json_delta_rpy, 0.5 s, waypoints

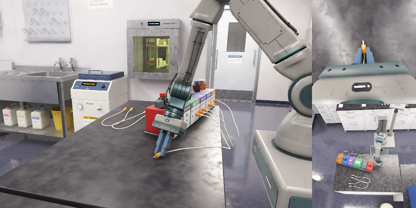R 475 -6 865, 22 45 -87, 90 -43 1, 12. Base. Camera 319 667 1203, 24 -94 -24, -97 -25 1

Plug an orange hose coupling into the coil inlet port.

{"arm": {"position": {"x": -4.4, "y": -5.7, "z": 18.3}, "rotation": {"roll": 0.3, "pitch": 0.3, "yaw": 0.1}, "grip": 0.00}, "base": {"forward": 0.1, "left": 0.0, "turn_left": 0.0}}
